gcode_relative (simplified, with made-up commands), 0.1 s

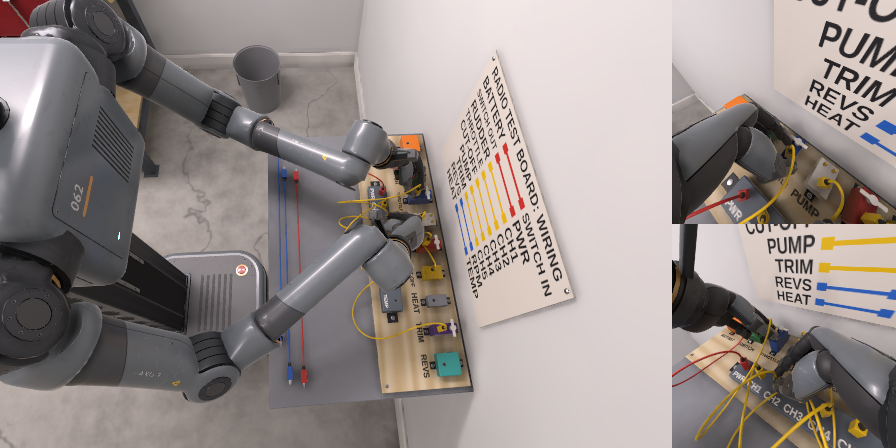R 607 31 62, -24 59 -77, 96 25 -11, 0, tips 18 34 124, 24 52 125, 6 44 69, -13 41 61. L 674 107 69, 37 -50 -78, -53 -80 27, 10, tips 17 -28 124, 25 -65 125, 6 -44 75, -13 -40 67. Base. Camera 418 -299 850, 7 38 -92, 100 -7 5

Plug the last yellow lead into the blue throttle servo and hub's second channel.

T1 M100 (index) 0.0 0.9 0.9
T1 M100 (middle) 0.0 -0.1 1.4
T1 M100 (ring) 0.0 0.0 1.1
T2 G91 G1 X0.0 Y0.0 Z0.0 A0.0 B0.0 C0.0 S9.9
